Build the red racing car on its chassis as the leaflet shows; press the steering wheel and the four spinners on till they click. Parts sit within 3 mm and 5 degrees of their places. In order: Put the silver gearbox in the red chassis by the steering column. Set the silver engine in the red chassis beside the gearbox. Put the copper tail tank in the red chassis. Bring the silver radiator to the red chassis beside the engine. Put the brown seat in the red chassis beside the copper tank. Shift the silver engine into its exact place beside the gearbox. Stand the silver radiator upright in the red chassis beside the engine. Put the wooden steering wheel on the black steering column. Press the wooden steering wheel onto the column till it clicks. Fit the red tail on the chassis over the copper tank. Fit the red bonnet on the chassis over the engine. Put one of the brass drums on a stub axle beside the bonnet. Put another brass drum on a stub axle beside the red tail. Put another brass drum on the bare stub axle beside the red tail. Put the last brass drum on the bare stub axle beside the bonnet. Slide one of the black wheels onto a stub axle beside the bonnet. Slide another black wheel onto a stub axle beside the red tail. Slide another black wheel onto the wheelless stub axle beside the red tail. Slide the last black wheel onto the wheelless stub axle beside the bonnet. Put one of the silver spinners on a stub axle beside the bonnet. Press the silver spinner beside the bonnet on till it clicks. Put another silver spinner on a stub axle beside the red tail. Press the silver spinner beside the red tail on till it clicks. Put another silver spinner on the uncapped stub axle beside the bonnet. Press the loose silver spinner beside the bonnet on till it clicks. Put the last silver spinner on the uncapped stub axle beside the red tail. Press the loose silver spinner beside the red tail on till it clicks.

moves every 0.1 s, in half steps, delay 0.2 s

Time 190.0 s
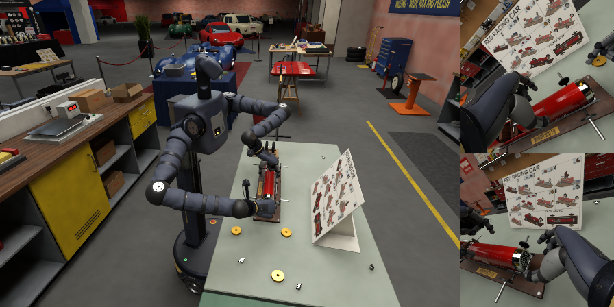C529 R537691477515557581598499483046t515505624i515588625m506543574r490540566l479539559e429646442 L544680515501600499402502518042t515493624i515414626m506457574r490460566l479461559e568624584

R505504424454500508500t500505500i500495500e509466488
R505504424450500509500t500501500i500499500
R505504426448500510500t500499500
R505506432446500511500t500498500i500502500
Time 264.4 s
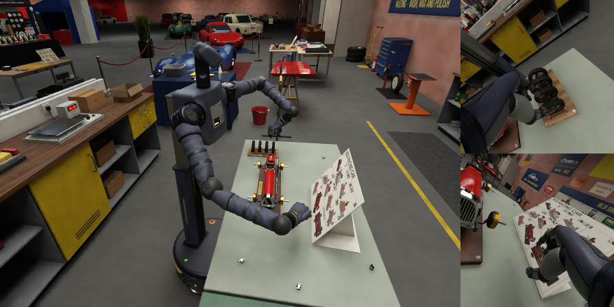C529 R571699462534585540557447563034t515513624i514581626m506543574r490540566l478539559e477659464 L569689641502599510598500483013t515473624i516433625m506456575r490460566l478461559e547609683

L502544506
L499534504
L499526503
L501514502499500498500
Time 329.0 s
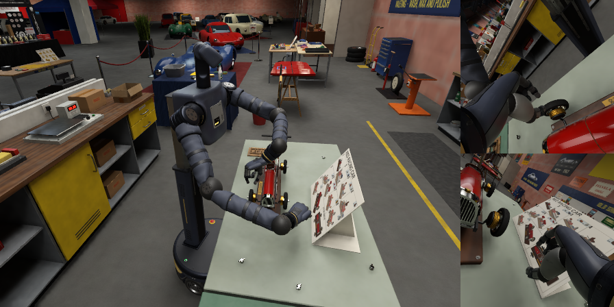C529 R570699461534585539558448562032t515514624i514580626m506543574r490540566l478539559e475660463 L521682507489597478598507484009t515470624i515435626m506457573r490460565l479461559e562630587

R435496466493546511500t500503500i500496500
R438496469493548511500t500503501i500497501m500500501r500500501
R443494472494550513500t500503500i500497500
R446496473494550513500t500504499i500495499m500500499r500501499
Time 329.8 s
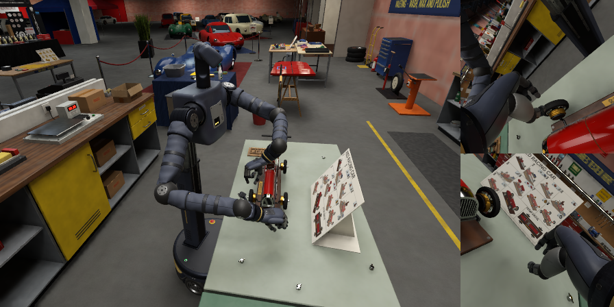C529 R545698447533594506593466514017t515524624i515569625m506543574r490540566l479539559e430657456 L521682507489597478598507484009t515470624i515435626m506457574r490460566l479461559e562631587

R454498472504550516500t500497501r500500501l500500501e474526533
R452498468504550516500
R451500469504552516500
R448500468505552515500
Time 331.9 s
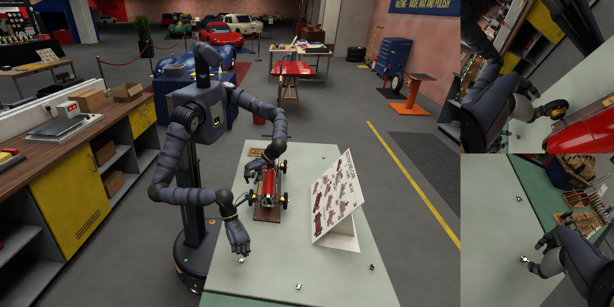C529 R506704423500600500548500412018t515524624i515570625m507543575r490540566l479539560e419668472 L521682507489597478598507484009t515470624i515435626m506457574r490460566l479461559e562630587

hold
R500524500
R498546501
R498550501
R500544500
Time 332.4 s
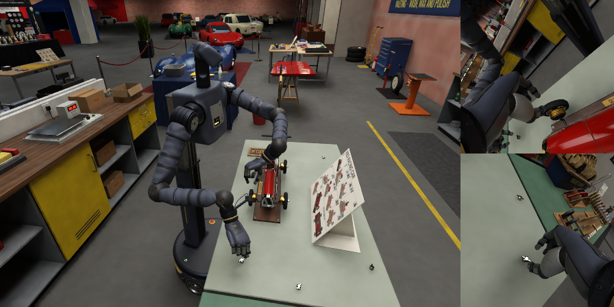C529 R506708423500600500548500412018t515524624i515570625m507543575r490540566l479539560e419669473 L521682507489597478598507484009t515470624i515435626m506457574r490460566l479461559e562630587

R500536500
R501526502
R500512500
R498504501
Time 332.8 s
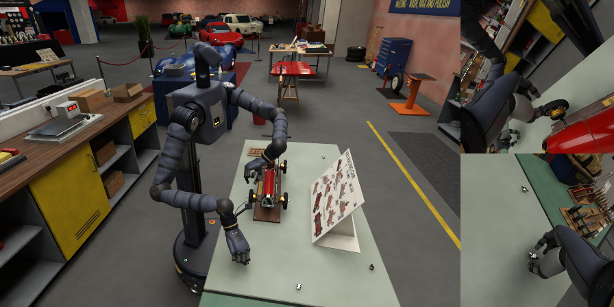C529 R506717423500600500548500412018t515524624i515570625m507543575r490540566l479539560e419671476 L521682507489597478598507484009t515470624i515435626m506457574r490460566l479461559e562630587

hold
hold
Rt500505500i500497500
Rt500506500i500496500
hold
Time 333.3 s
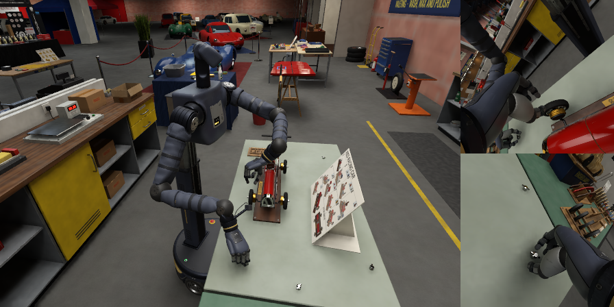C529 R506718423500600500548500412018t515524624i515570625m507543575r490540566l479539560e419671477 L521682507489597478598507484009t515470624i515435626m506457574r490460566l479461559e562630587

Rt500505500i500496500
Rt500504500i500496500
Rt500504500i500496500
Rt500505500i500496500
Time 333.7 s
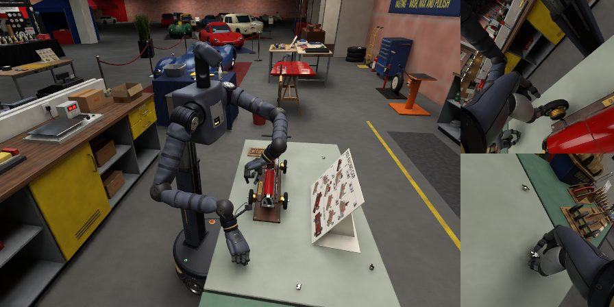C529 R506718423500600500548500412009t515530625i516565625m507543575r490540566l479539560e419671477 L521682507489597478598507484009t515470624i515435626m506457574r490460566l479461559e562630587

Rt499505500i500496500
Rt499505500i500496500
Rt500504499i500497499m500500499
Rt501507497i501493498m500500497r500500497l500500497
hold
Rt500509497i501491498m500500497r500500497l501500497
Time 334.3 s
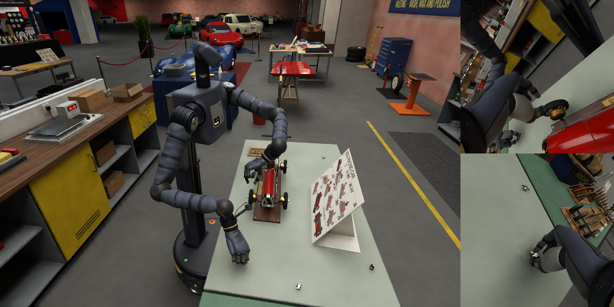C529 R506718424500600500548500412003t515534625i515562626m507543574r490540566l479539560e419671477 L521682507489597478598507484009t515470624i515435626m506457574r490460566l479461559e562630587

Ri501492498m500500497r500500497l501501498
Rm500500497r500500497l501501498
Rt501509498m500500497l500500498
Rt501506499i501494498m500500497r500501498l500500498
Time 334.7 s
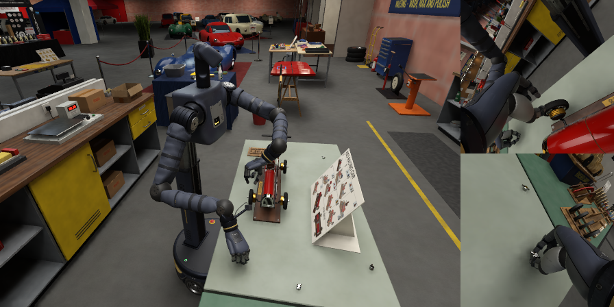C529 R506718423500600500548500412003t515534624i515561626m507544571r490540562l479540556e419671477 L521682507489597478598507484009t515470624i515435626m506457574r490460566l479461559e562630587

R500498500i501495499
R502482499498500501500
R508462499496496501500
R523448498488486502500m500500501r500500501l500500501
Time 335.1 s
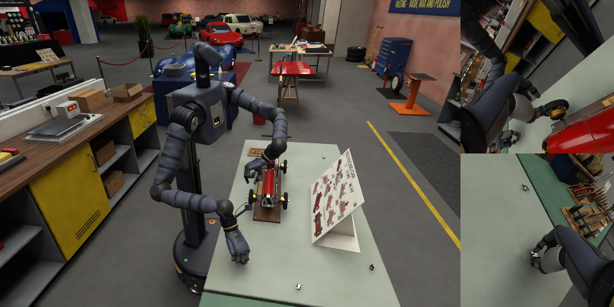C529 R506718423500600500548500412003t515534625i516561626m507544567r490541560l479540554e419671477 L521682507489597478598507484009t515470624i515435626m506457574r490460566l479461559e562630587

R538440499478476504500
R547434502470468506500e512476462
R551432505465462510500
R546436509464460511500
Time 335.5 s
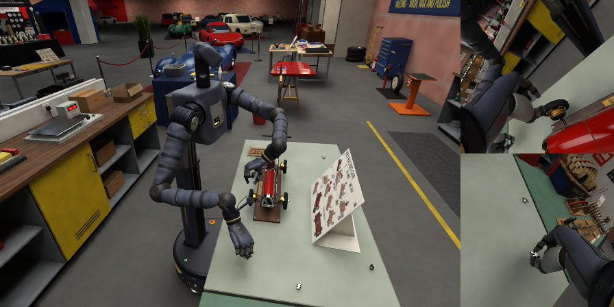C529 R512705423499599487559491420003t515535625i516561626m507544568r490541560l478540555e421667470 L521682507489597478598507484009t515470624i515435626m506457574r490460566l479461559e562630587

R541442513464462511500
R532448518464462511500
R526456520464462513500
R519466523466462517500
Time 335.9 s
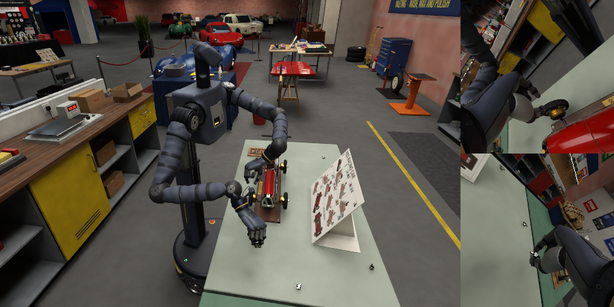C529 R521693424498593463579479442003t515535625i516561626m507544568r490541560l478540555e423663464 L521682507489597478598507484009t515470624i515435626m506457574r490460566l479461559e562630587

R512472528466462518500
R504480530466462518500
R498486530465464521500
R493494532466464523500
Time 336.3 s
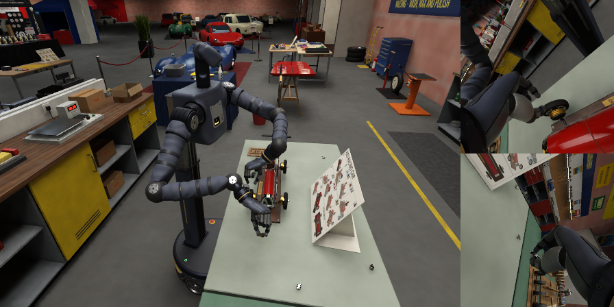C529 R525684428501579439594478474003t515535625i516561626m507544568r490541560l478540555e421657459 L521682507489597478598507484009t515470624i515435626m506457574r490460566l479461559e562630587

R489500534468464522500
R483506536468466524500
R479510537466466525500
R476514540466464525500
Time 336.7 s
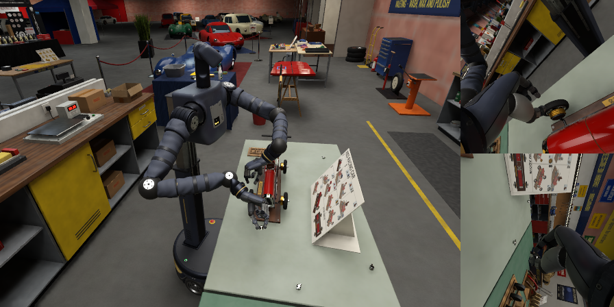C529 R524682434509561422600492506003t515535625i516561626m507544568r490541560l478540555e417649455 L521682507489597478598507484009t515470624i515435626m506457574r490460566l479461559e562630587

R473516544467464527500
R471518544467466527500t502505499i501494498
R470522547469466526500
R469524549469464526500
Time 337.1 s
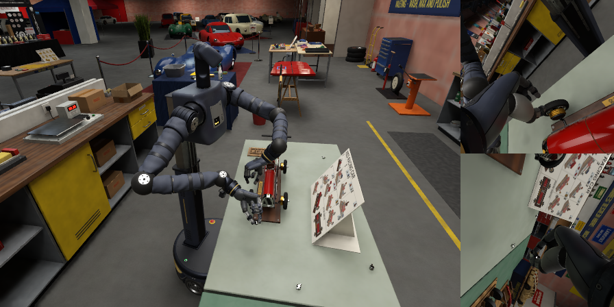C529 R520684443522542412593516531003t515535625i516561626m507544568r490541560l478540555e413641452 L521682507489597478598507484009t515470624i515435626m506457574r490460566l479461559e562630587

R470524551468464524500
R471524555468464524500
R470524560468464524500
R470524560468462522500
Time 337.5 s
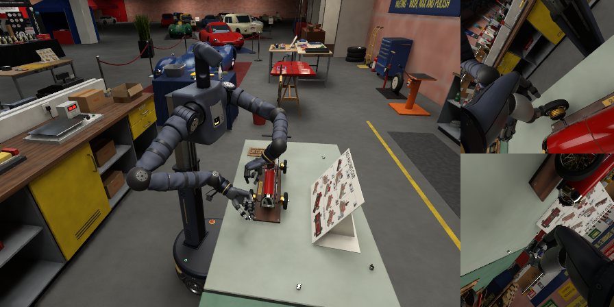C529 R513688454540526412577543547003t517534625i516561626m507544568r490541560l478540555e411636451 L521682507489597478598507484009t515470624i515435626m506457574r490460566l479461559e562630587

R474524563469460520500
R477524566469460520500
R479524567468460518500
R484522567469458515500
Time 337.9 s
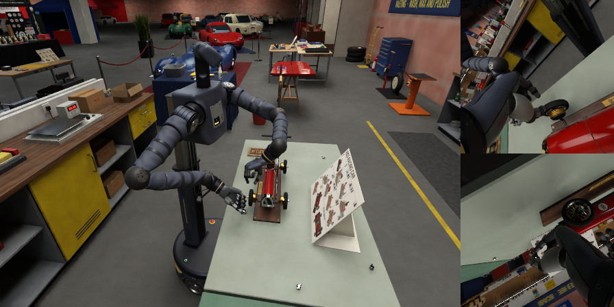C529 R508693468561514422552567553003t517534625i516561626m507544568r490541560l478540555e409635451 L521682507489597478598507484009t515470624i515435626m506457574r490460566l479461559e562630587

R486522569471458513500t499506498
R491520569470456511500t499507498i500494498
R495520570470456511500t500508498i501493498m500500499r499501499l500500499
R500520566471456508500i501492498m500500498r499501498
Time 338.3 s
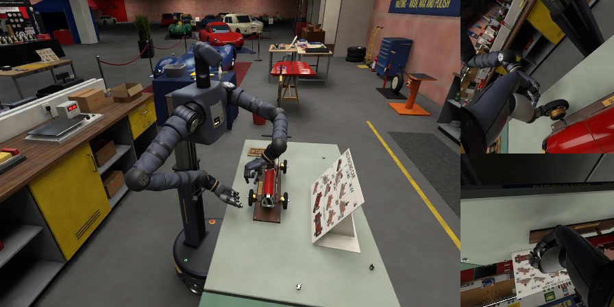C529 R505698484582505443527584547003t516534625i516561626m507544568r490541560l478540555e408639454 L521682507489597478598507484009t515470624i515435626m506457574r490460566l479461559e562630587

R507518561472458506500t501509498l500501498
R516514545478468504500i501491497m500501498r500501498
R525510527485478501500
R518504515492488501500
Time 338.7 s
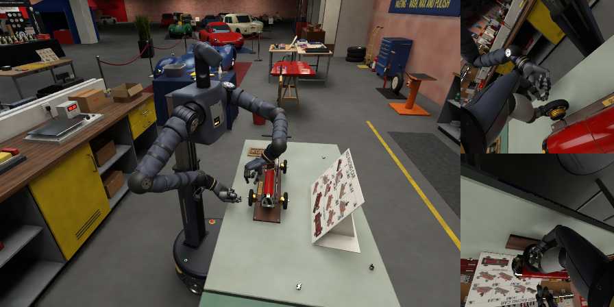C529 R505702500596501472508594532003t516535625i516561626m507544566r490542559l478540554e409645456 L521682507489597478598507484009t515470624i515435626m506457574r490460566l479461559e562630587

Rt501506498i501494498
R500500500500498500500i501495499m500499501r500499501l501499501
Rm500499502r500499502
Rt500506498
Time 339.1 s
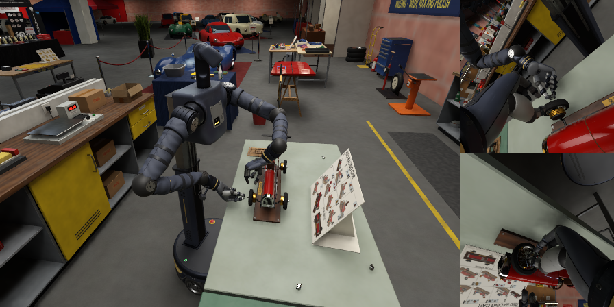C529 R509703504598500482505597525003t516534625i516560625m507545565r490542558l478541553e411648457 L521682507489597478598507484009t515470624i515435626m506457574r490460566l479461559e562630587

Rl500500501
R506498498
R510498499500502500500
R512498498
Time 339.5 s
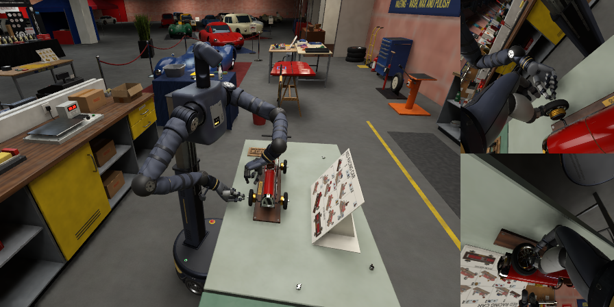C529 R509703504599500483504597526003t516534625i516561626m507544567r490541560l479540554e411648457 L521682507489597478598507484009t515470624i515435626m506457574r490460566l479461559e562630587

R510500499
R508500499
R506500500
R506500500
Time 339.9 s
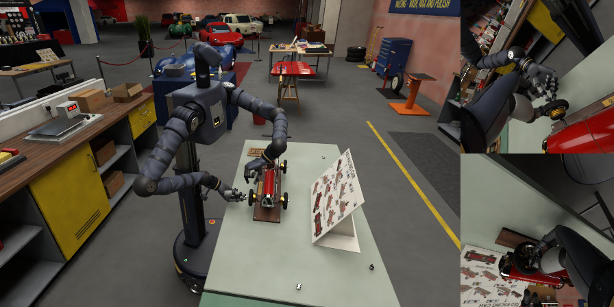C529 R511703503598500482505597526003t515534625i516561626m507544567r490541560l478540554e412649457 L521682507489597478598507484009t515470624i515435626m506457574r490460566l479461559e562630587

R506500500
R506498498
R504498499
hold
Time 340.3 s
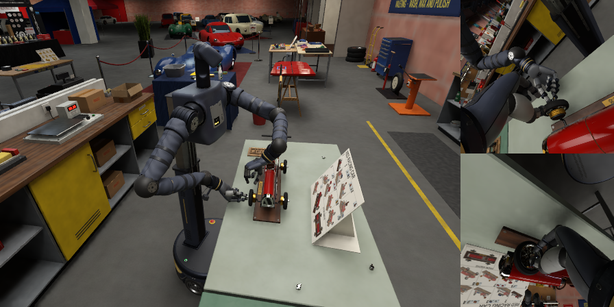C529 R513703503598500482505597526003t515534625i516561626m507544567r490541560l478540554e413650457 L521682507489597478598507484009t515470624i515435626m506457574r490460566l479461559e562630587

hold
Rt501504499i501495498
Rt500501500i500498500
Rt500499500i500501500
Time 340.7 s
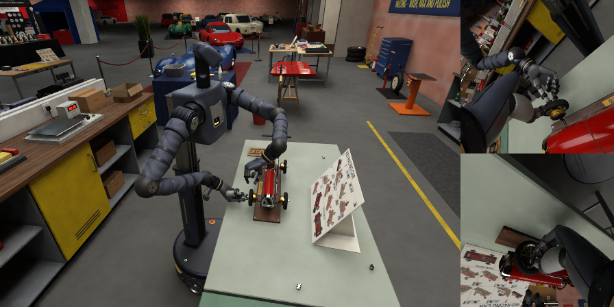C529 R513703503598500482505597526003t515535625i516561626m507544567r490541560l478540554e413650457 L521682507489597478598507484009t515470624i515435626m506457574r490460566l479461559e562630587

Rt500498500i500502500
Rt500497500i500503500
Rt500495500i499504500
Rt500494500i499505500m500500502r500500502l500500502
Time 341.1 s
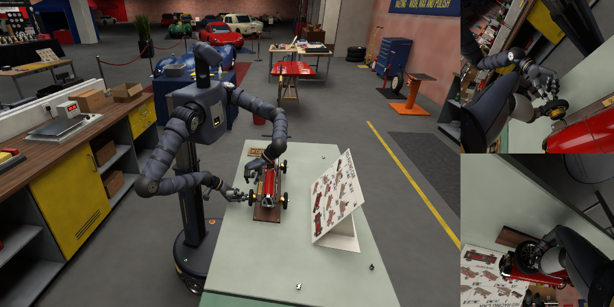C529 R513703503598500482505597526005t515533625i516563626m507544567r490541560l478540554e413650457 L521682507489597478598507484009t515470624i515435626m506457574r490460566l479461559e562630587

Ri499502500m500500505l501499503
Rm499500505
Rm499499503r500500502l501499503
Rm499500502r500500502l500500502
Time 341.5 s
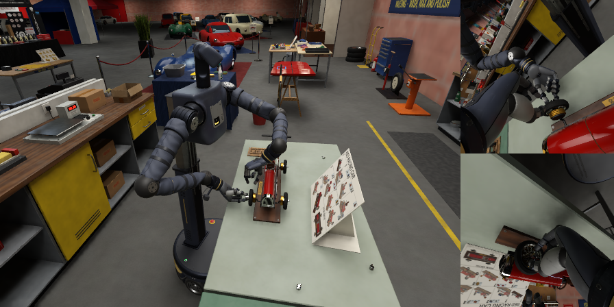C529 R513703503598500482505597526013t515528625i515568626m507544569r490541561l478540556e413650457 L521682507489597478598507484009t515470624i515435626m506457574r490460566l479461559e562630587

R492500503m500500502r500500502l500500502
R484500504r500500502
R476500504
R476500504r500499501
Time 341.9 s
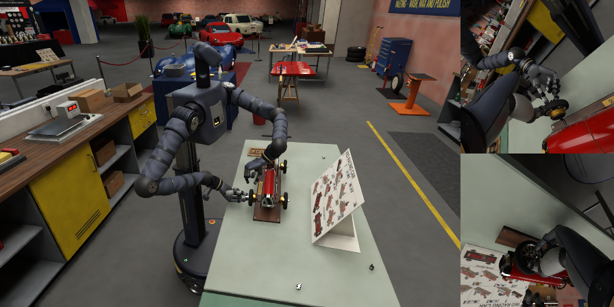C529 R513703503598500482505597526013t515527625i515567626m506543573r490541564l478539559e413649457 L521682507489597478598507484009t515470624i515435626m506457574r490460566l479461559e562630587

R484500504r500499501
hold
hold
hold
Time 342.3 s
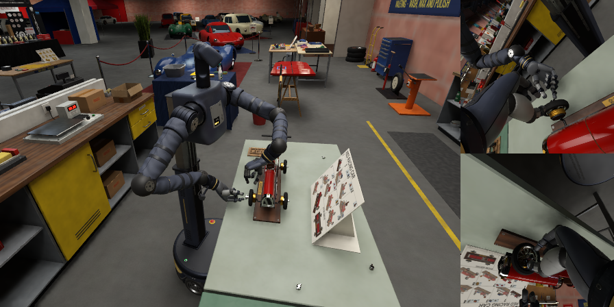C529 R508703504598500482505597526013t515527625i515567626m506543574r490541565l478539559e410647457 L521682507489597478598507484009t515470624i515435626m506457574r490460566l479461559e562630587

Rt500506500i501492500
hold
Ri501492499
Rt500505499i501492499
Rt500505500i501493500
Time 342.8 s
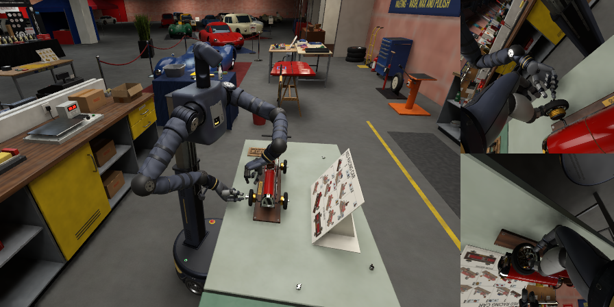C529 R508703504598500482505597526007t515531625i516562626m506543574r490540566l479539559e410647457 L521682507489597478598507484009t515470624i515435626m506457574r490460566l479461559e562630587

Ri500495500
Rt500504500i501495499
Rt500505500i500496499
Rt500505500i500498500
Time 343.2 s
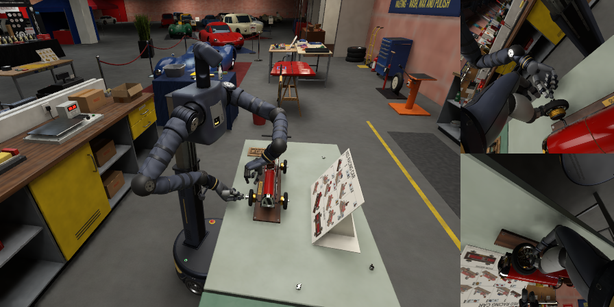C529 R508703504598500482505597526000t515536625i517554626m506543574r490540566l479539559e410647457 L521682507489597478598507484009t515470624i515435626m506457574r490460566l479461559e562630587

Rt500505500
Rt500505498i501495498
Rt501509497i502490497m500500498r500500498l500500498
Rt500505498i501494498m500500497r500500497l501500497
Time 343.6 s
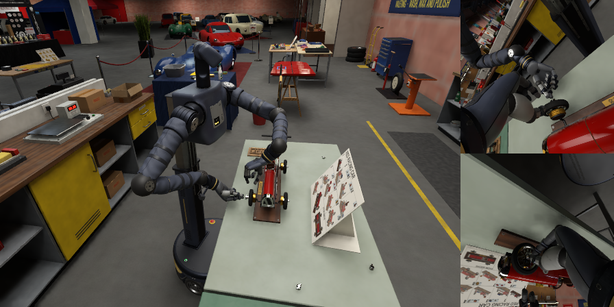C529 R508703504598500482505597526000t515540625i516552626m506543574r490540566l479539559e410647457 L521682507489597478598507484009t515470624i515435626m506457574r490460566l479461559e562630587

R502500499m500500497
R506500500m500500497r500500497l501501498
R509500501m500500497r500501498l500501498
R509502501r500501498
R510502499i501496498
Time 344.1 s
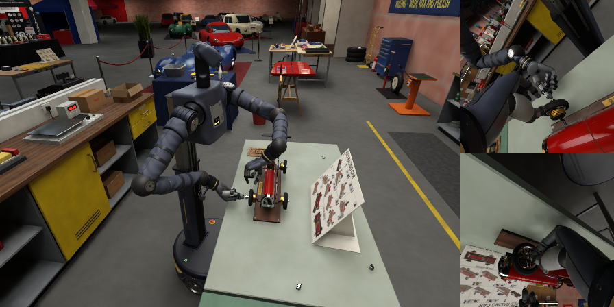C529 R509703504598500482505597526000t515540625i517551625m506543571r490540563l479539556e411648457 L521682507489597478598507484009t515470624i515435626m506457574r490460566l479461559e562630587

R510500499
R510500499t500504498i501496499
R514498497t501506498i501494498
R516498496t501508497i501492497
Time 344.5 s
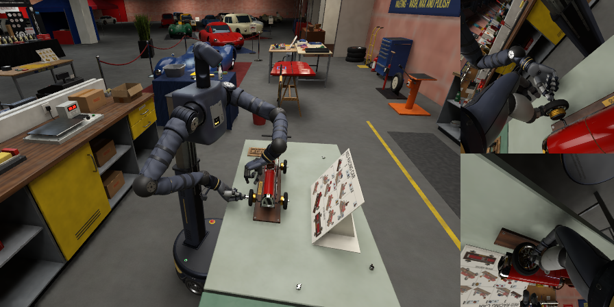C529 R510704504598500482504597526000t515540625i517551625m506543568r490541561l479540555e412649458 L521682507489597478598507484009t515470624i515435626m506457574r490460566l479461559e562630587

R519498495m500500499
R522496496r500500499l500500499
R524494496i501492498
R528494494
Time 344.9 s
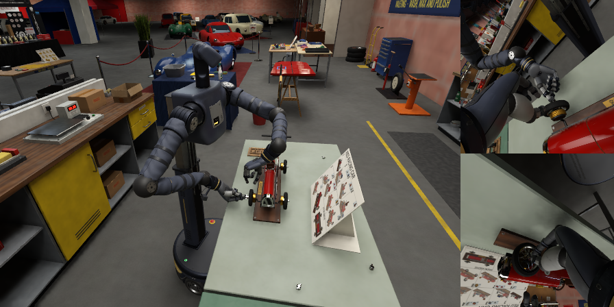C529 R511704504598501482504597526000t515540624i517550625m506543568r490541561l479540555e412650458 L520682507489597478598507484009t515470624i515435626m506457574r490460566l479461559e562630587

R531494493
R531494493
R531494493
hold
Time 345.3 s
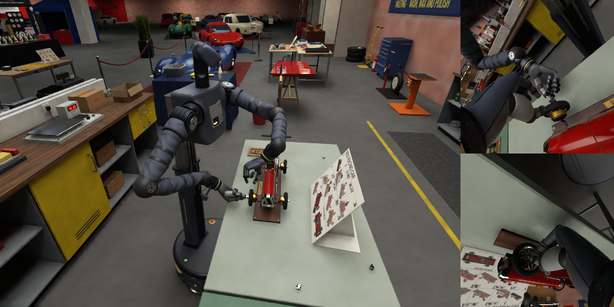C529 R511704504598501482504596526000t515539624i517549625m506543568r490541560l478540554e413650458 L520682507490597478599507484009t515470624i515435626m506457574r490460566l479461559e562630587

hold
R518494496
R499494498
R476496504
R450496509t501509498
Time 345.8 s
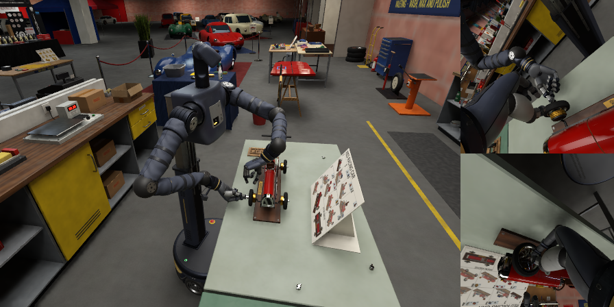C529 R511704504598501482504597526000t515539624i517550625m506543568r490541560l478540554e413650458 L520682507489597478599507484009t515470624i515435626m506457574r490460566l479461559e562630587

R430498512t501510497i501492497m500501499r500501499
R428500513t502512497i502491497m500501498l500501499 L494498500
R457500509t502513496i502489496m500501498r500501498l500501498
Rm500500497r499501498
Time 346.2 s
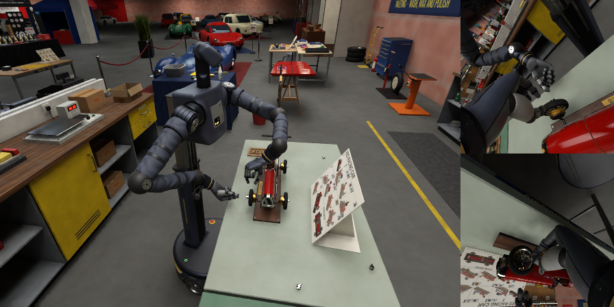C529 R500703506598500482504597526000t514540625i517550625m506544567r490541559l478540554e408645457 L521682507489597478599507484009t515470624i515435626m506457574r490460566l479461559e562630587

Rt501509497i501492497m500500498
Rt501506499i500496499m500500501r500500501l501499501
Rt501503499i499500500m500499504r500499503l501499503 L501500502
Rt501503499i500502500m500499506r500498505l501499504
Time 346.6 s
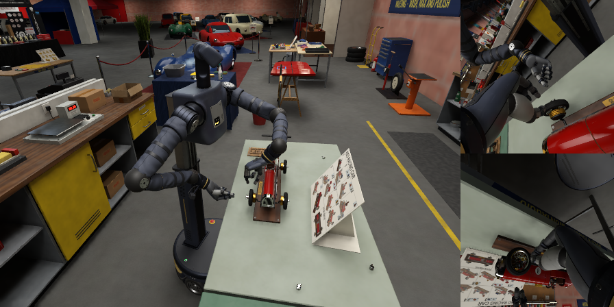C529 R497703506598500482505597526000t514540625i517550625m506544564r490542558l478541552e405642457 L521683507489597478598507484009t515470624i515435626m506457574r490460566l479461559e562630587

Rt500504499i500501500m500499506r500499505l500499504
Rt501507498i501496499
Rt500504499i500499500
Rt501503499i500501500m500500501r500500501l500500501
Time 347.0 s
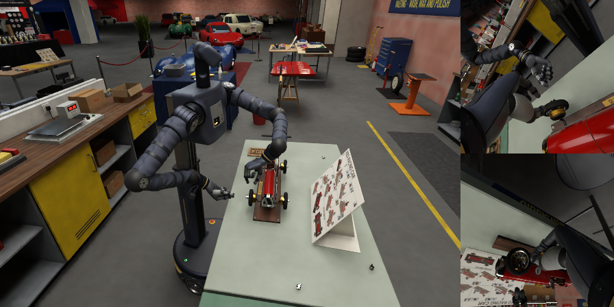C529 R496703506598500482505597526000t514539625i517550625m506543571r490541563l479540557e405642457 L521682507489597478598507484009t515470624i515435626m506457574r490460566l479461559e562630587

Rt501506498i501497499
Rm500500499r500500499l501500499
Rt501503499i500501500r500500499l501500499
Rm500501500r500499500l501500500
Rm500500502r500500502l500500501
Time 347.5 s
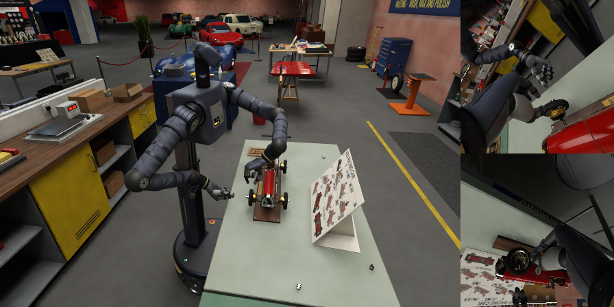C529 R496703506598500482505597526000t514540625i518550625m506543572r490541564l479539557e405642457 L521683507489597478598507484009t515470624i515435626m506457574r490460566l479461559e562630587

Rr500500502l500500502
hold
Rt500503499m500500501
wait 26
Ri500502500
hold
hold
L521482494503488497500t500506500i500495499
L547462489505476496500
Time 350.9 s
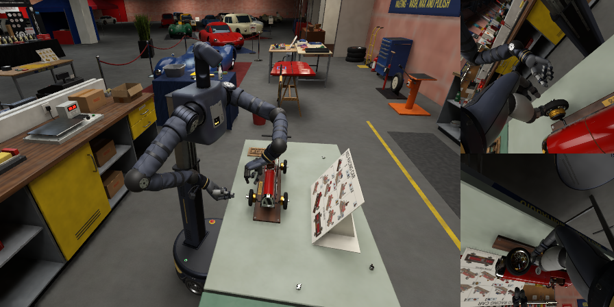C529 R496703506598500482505597526000t514539625i518550625m506543574r490541565l479539559e405642457 L521683507489597478598507484009t515470624i515435626m506457574r490460566l479461559e562630587

L572446489507464495500e521458516
L586438490511456496500e523448522
L595434493511450496500e522448526
L599436498510448499500e520452527
